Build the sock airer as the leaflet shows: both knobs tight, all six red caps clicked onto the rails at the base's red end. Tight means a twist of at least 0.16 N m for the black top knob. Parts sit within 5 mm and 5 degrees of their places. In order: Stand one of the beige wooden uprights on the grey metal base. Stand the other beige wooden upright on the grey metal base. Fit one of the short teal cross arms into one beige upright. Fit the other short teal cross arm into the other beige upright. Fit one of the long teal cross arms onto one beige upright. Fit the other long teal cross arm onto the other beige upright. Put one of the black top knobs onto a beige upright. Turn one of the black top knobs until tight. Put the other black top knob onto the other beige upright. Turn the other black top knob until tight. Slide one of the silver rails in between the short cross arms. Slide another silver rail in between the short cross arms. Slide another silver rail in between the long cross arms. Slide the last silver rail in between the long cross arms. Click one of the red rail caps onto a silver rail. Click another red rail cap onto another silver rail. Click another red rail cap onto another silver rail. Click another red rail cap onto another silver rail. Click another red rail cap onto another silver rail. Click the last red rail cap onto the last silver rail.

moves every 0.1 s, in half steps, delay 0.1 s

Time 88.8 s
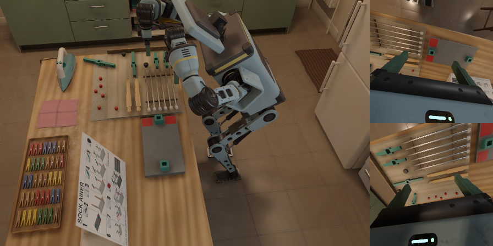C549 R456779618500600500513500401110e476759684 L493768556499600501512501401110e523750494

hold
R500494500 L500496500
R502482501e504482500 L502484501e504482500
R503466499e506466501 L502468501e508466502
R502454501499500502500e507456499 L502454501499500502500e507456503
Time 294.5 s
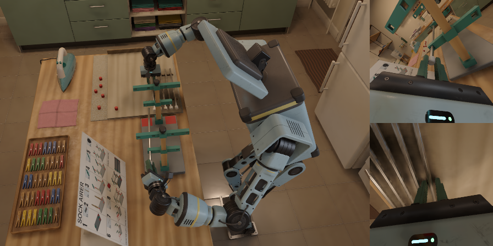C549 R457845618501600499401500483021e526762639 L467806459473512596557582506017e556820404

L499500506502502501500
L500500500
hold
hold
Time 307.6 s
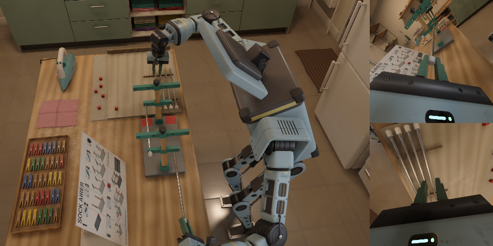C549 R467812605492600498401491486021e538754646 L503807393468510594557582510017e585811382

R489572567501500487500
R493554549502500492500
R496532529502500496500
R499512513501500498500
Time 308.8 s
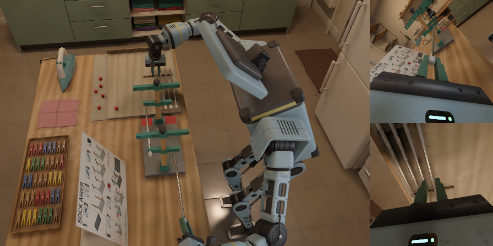C549 R464827619500600499401500486021e536759646 L503807393468510594557582510017e585811382

L510498502
L510498502
L510498502
L511498501
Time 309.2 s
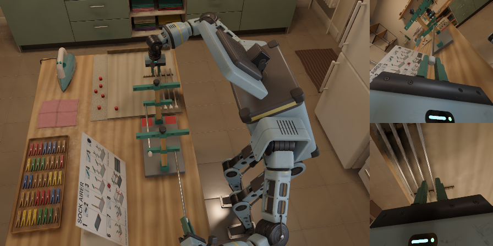C549 R465827619500600499401500486021e536759646 L505807393468510594557582510017e587811382

L511498501
L510498502
L506498505
L503498508
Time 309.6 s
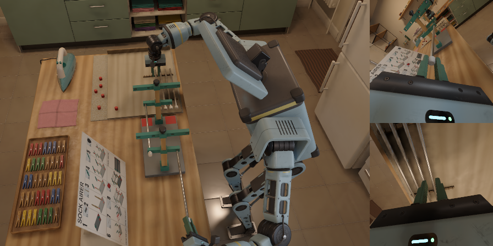C549 R465827619500600499401500486021e536759646 L507807393468510594557582510017e589811382

L499500511
L498500510
L498500510
L499500511
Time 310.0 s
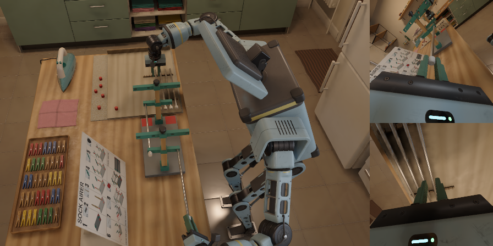C549 R465827619500600499401500486021e536759646 L507806395468510594557582510017e590812382

L499500511
L498498510
L498498510
L499500511
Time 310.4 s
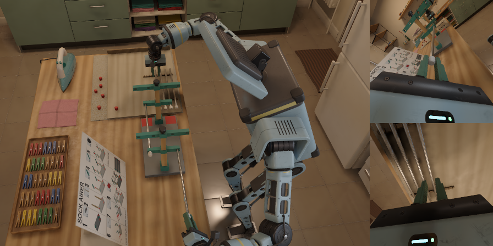C549 R465827619500600499401500486021e536759646 L507806397468510594557582510017e591813383

L498500508
hold
L500500500
hold
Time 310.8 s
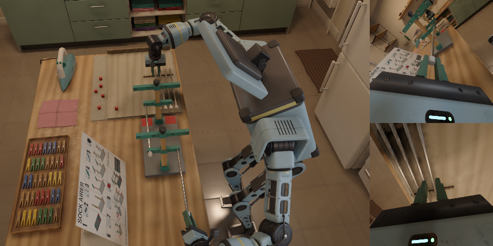C549 R464827619500600499401500486021e536759646 L507806399468510594557582510017e591813383

hold
R499522502 L498500523
R501546503500498500500 L495502548500498500500
R501562503 L492502574
R501564503500498500500e488510492 L489500590
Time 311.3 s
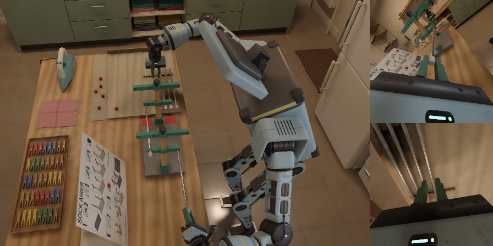C549 R464832619500600499401500485021e536760645 L506807404468510594557582510017e592815385

R501558503 L488502602502498501500
R500542500 L487502609
R503524499 L488502611500498500500
R500506500 L487498609500496500500
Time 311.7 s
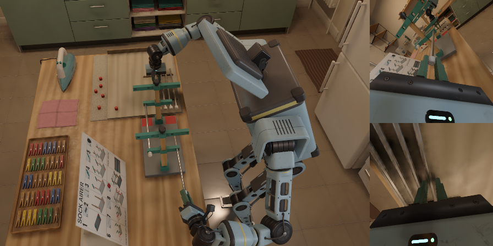C549 R465844620501600499401501484021e533762644 L504807425467510594556582511017e594821391

L485498608
L484498607500498500500
L483498598500498500500
L487498586500496500500
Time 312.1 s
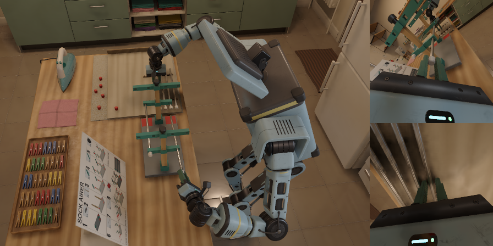C549 R465845620500600499401500484021e533763644 L500806448465511593556582512017e592826397

L489498566
L492500545
L496500522
L499500506
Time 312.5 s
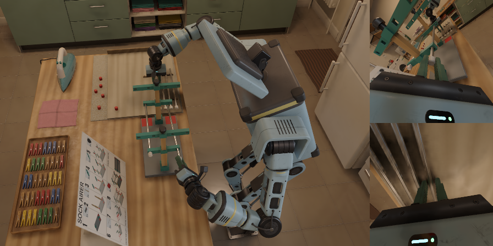C549 R465845620500600499401500484021e533763644 L498806463463511592556582513017e589829401

hold
hold
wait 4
L497500501502502501500
L497502503502506501500
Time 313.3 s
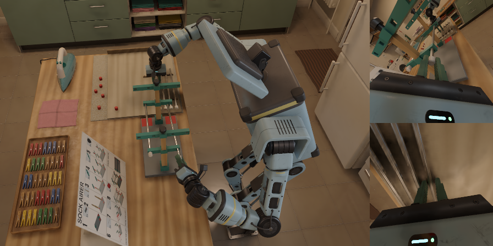C549 R465845619500600499401500484021e533763644 L498806464463511592556582513017e588829402

L497502503500506500500
L497500505500504500500
L498500508
L498500510
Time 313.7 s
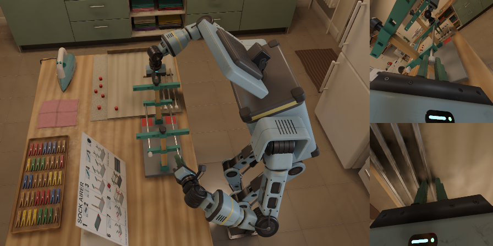C549 R465845620500600499401500484021e533763644 L497806465467510594557582511017e586829402

L498500510
L499500511
L499500511
L499498511
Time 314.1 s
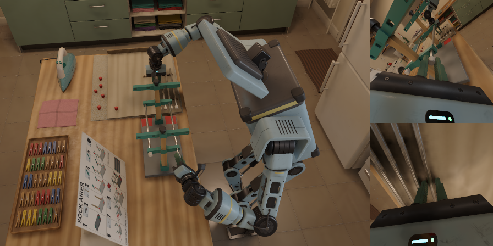C549 R465845620500600499401500484021e533763644 L497807467467510594556582511017e585830403

L498498510
L498500510
L498500510
L498500510
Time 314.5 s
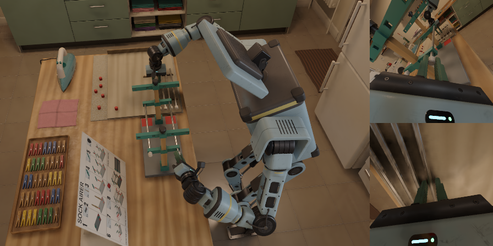C549 R465845620500600499401500484021e533763644 L496806469467510594557582511017e584830404

L498500510
L499500511
L499498511
L498498510
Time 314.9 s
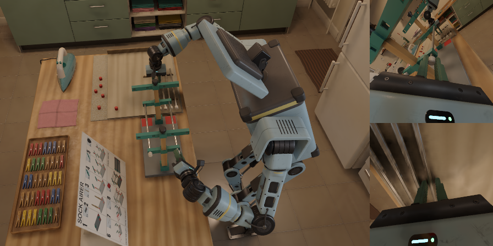C549 R465845620500600499401500484021e533763644 L496806472467510594557582511017e584831405

L498500510
L498500508
hold
L499500502
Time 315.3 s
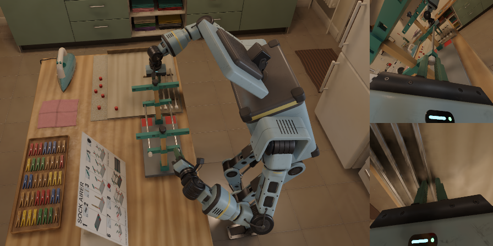C549 R465845620500600499401500484021e533763644 L495806474467510594557582511017e583831405

hold
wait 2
R500500500500500500479 L500500500500500500521
hold
hold
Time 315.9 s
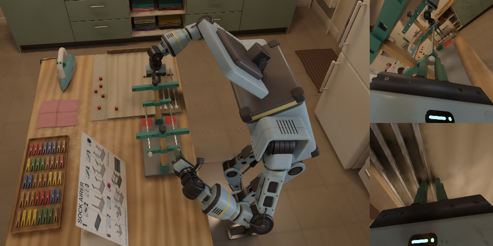C549 R465845619500600499401500484015e533763644 L495806474467510594557582511020e583831405

hold
hold
hold
hold
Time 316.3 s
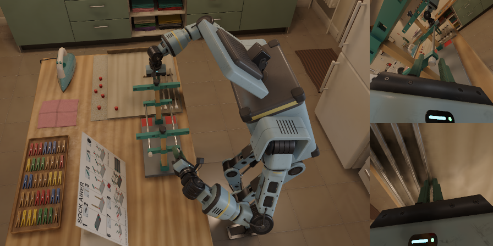C549 R465845620500600499401500484009e533763644 L495806474467510594557582511038e583831405

R500474500 L507498479
R498444499 L514492456
R493412497499500502500 L511478433
R485396493500500504500 L502464419
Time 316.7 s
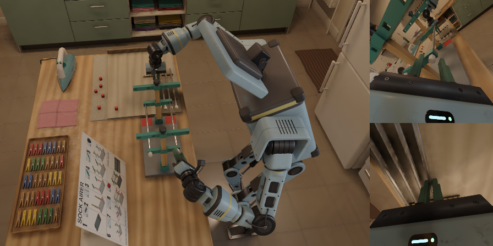C549 R464839620500600499401500484009e534761645 L497806470467510594556582511038e585830403

R476384491498500508500 L486446416
R470382488498500510500e496466498 L475434420
R467380489498500510500e492462494 L471428420498502499500
R468380488499500511500 L468426421
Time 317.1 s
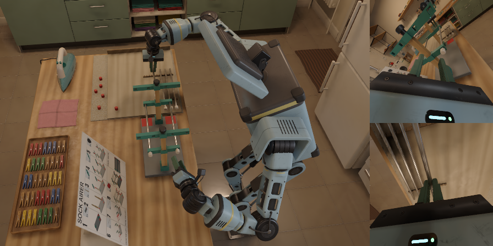C549 R460815618494600498401494484009e536755645 L495795452467510594556582511038e582823395

R467380485499500513500 L468424421
R467384480499500513500 L470428422
R472388465498500514500 L470428422497498501500
R477392445497500516500e481458478 L470428422
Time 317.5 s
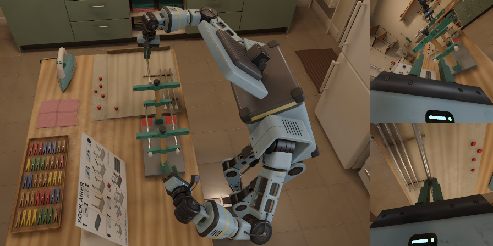C549 R453789615485599497402485484009e533748643 L489779435468511594557582510038e572813387

R486406425497500516500 L472434427
R493424406499500517500 L476440434
R504450392499500517500 L481454450
R510468383497500516500 L486468467500500500500
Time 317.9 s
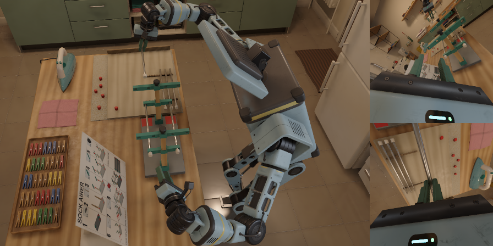C549 R450769599474596496405473485009e528740638 L483764420468511594556582509038e563801382

R516484380495500515500e482478476 L492486483
R520494379496500514500e477476469
R523498378498500514500e471478462 L500500500
R521500378498500514500e466474454
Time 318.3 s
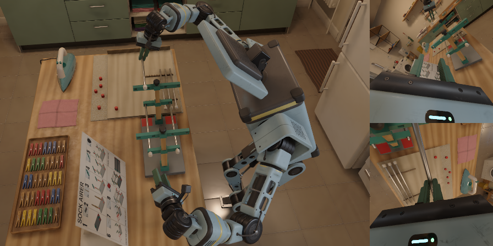C549 R453765574462593494409462486009e524735632 L481760415468511594556582509038e560797381

R521500378496500514500
R520498379496500514500
R520500379498500514500
R520500379499500513500e464470421
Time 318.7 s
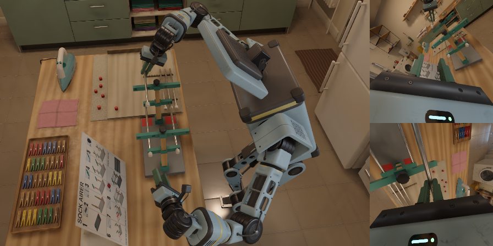C549 R458764547453588493413452487009e516730620 L481760415468511594556582509038e560797381

R523500378499498513500e466470412
R523498378498498514500e470472407
R521498378496500514500e473478402
R521498378496500514500e479478393
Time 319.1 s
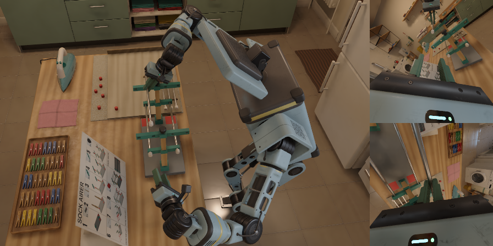C549 R462764521444583492418444487009e508724602 L481760415468511594556582509038e560798381

R522500380498500514500e486482388
R522498380498500514500e495484387
R520498386498500514500
R519498396498498514500
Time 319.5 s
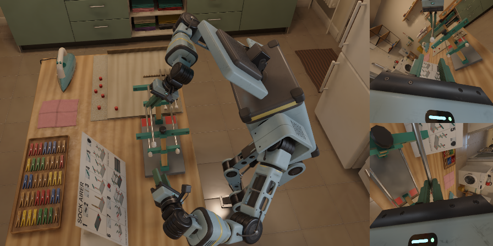C549 R467764495436576491424436489009e505720578 L481760415468511594556582509038e560798381

R515498419498498510500
R510498445497500505500
R504498473498500504500
R502500492
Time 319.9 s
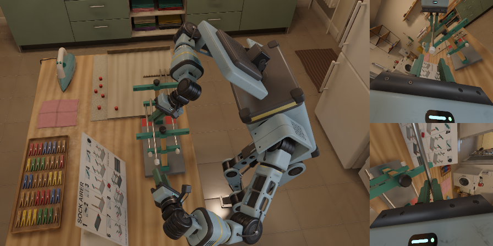C549 R471764477431571490429430489009e506719560 L481760415468511594556582509038e560798381

hold
hold
hold
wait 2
L495502515
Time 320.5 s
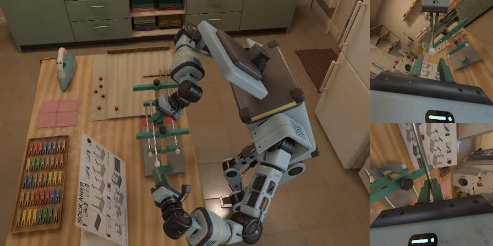C549 R471764476430571490430429489009e507719559 L481760415468511594556582509038e560798381

L491502533500502500500
L489504543503502499500
L488504545504502500500
L489506539
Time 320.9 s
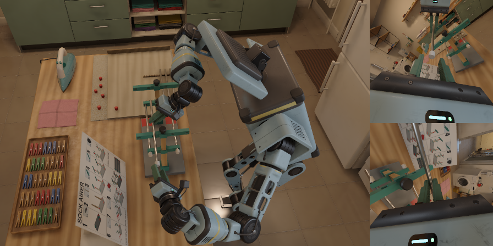C549 R471764476430571490430429489009e507719559 L479761421469511594557582509038e558799383

L491502529
L497500516
hold
hold
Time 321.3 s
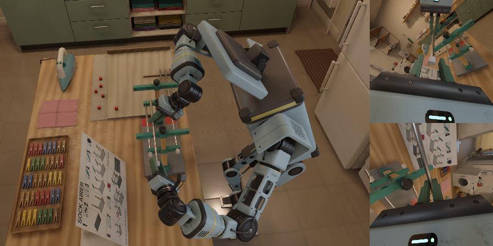C549 R471764476430571490430429489009e507719559 L478761427469510595557582510038e556801385

hold
L498500499500502500500
L500500500500502500462
hold
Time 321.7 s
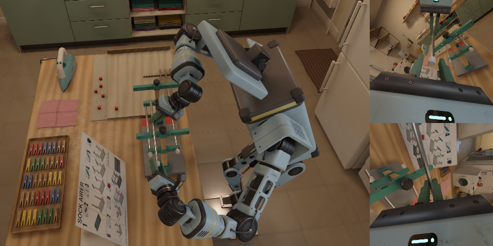C549 R471764476430571490430429489009e507719559 L478761427470510595557582510038e556801385

hold
hold
hold
hold
R500500500500500500514
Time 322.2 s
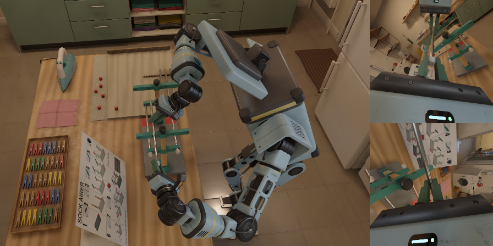C549 R471764476430571490430429489009e507719559 L478761427470510595557582510017e556801385

R500500500500500500512
hold
hold
R510490502 L501500487
